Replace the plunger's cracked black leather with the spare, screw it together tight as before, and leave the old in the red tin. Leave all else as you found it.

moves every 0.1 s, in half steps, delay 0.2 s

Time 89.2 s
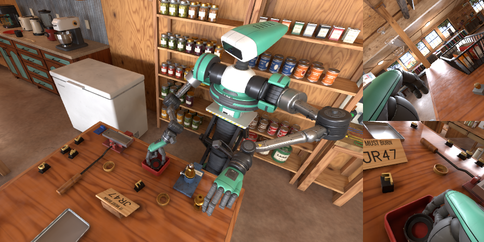C539 R478691399503594467400500492035t515512624i515578625m506545562r490543556l478542551e495662501 L532638318466582454549558565046t515484624i524423625m506423625r490460566l478461559e643595375

hold
R500502500
hold
hold
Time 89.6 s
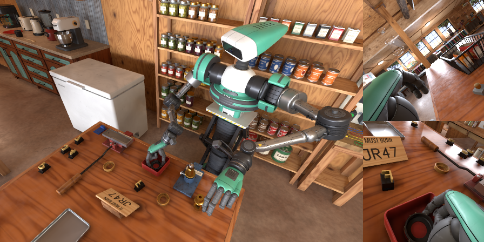C539 R477693399502594467400500492035t515512624i515578625m506545562r490543556l478542551e495662501 L532638318466582454549558565046t515484624i524423625m506423625r490460566l478461559e643595375

Rt500505500i500495500
Rt500499500i500499500
Ri500501500
Rt500498500i500502500
R500500500501500499500t500498500i500503500
Rt500497500i500503500
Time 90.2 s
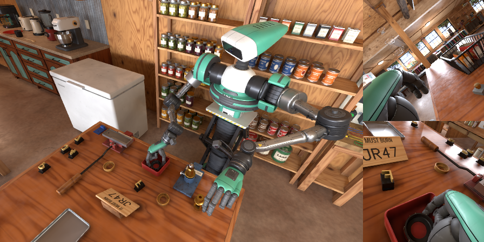C539 R477693399502594467400500492037t515510624i515579625m506545562r490543556l478542551e495662501 L532638318466582454549558565046t515484624i524423625m506423625r490460566l478461559e643595375

Ri500503500
Rt500499500i500503500
Rt500501500i500503500
Rt500501500i500503500
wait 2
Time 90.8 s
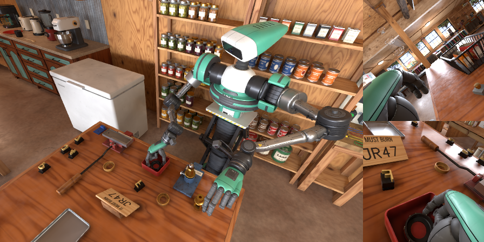C539 R478693399503595468400500492041t515509624i515584625m506545562r490543556l478542551e495662501 L532638318466582454549558565046t515484624i524423625m506423625r490460566l478461559e643595375

hold
Rt500494500i500508500m500499505r500499502l500499501
Ri500509500m500499506r500498506l501498505
Rt500496500i500508499m500500506r500499504l500499504
Ri500501500m500500506r500497504l500499503
Ri500498500m500499505r500498504l500500502
Ri500497500m500499504
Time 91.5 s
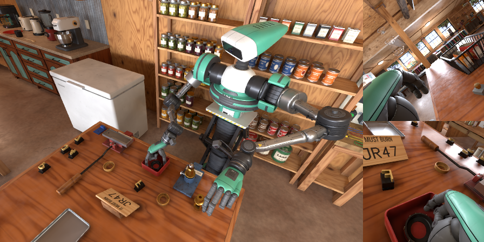C539 R477693399503595468400500492050t515504624i515593625m506544568r490541560l478540555e495662501 L532638318466582454549558565046t515484624i524423625m506423625r490460566l478461559e643595375

R500496500i500498500l501500502
R500488500r500500502
R500474500l500500502e490490496
R500460500r500501501l500500502
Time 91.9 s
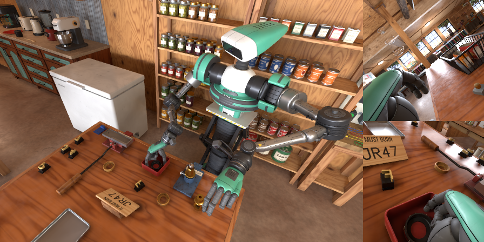C539 R477693399503595468400500492048t515503624i515591625m506543574r490539564l478540557e495662501 L532638318466582454549558565046t515484624i524423625m506423625r490460566l478461559e643595375

R493450502499502501500r500501501
R484446502499506501500
R465452505496512502500
R444464508490520502500
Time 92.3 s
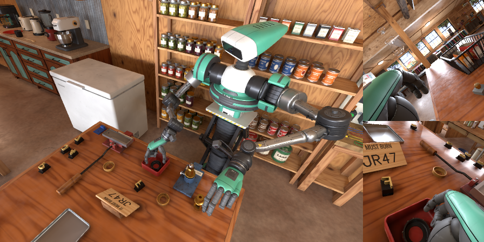C539 R477686399503594467400500492048t515503624i515590625m506543574r490540566l478540559e493660500 L532638318466582454549558565046t515484624i524423625m506423625r490460566l478461559e643595375

R421482511486528503500
R404494512485534505500e490492505
R396502515485538505500e490492502
R393506515483540506500e494492497
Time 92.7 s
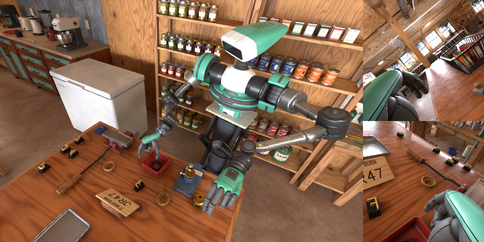C539 R469679400498593463400499502048t515503624i515590625m506543574r490540566l478540559e492658500 L532638318465582454549558565046t515484624i524423625m506423625r490460566l478461559e643595375

R396506512482540505500e497494492
R396506512482538505500
R401508512485536505500
R413506511486532506500
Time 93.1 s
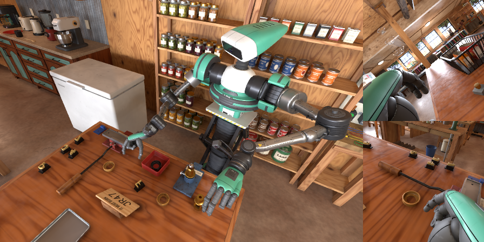C539 R445679402482587454405498532048t515503624i515590625m506543574r490540566l478540559e490656499 L532638318466582454549558565046t515484624i524423625m506423625r490460566l478461559e643595375

R432504508487526505500
R453502506492518503500
R473500502496510502500
R490500502
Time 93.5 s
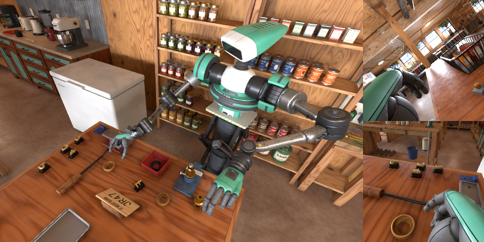C539 R426681404470582451415499552048t515503624i515590625m506543574r490540566l478540559e490655495 L532638318466582454549558565046t515484624i524423625m506423625r490460566l478461559e643595375

R499500501500502500500
hold
hold
R498504496
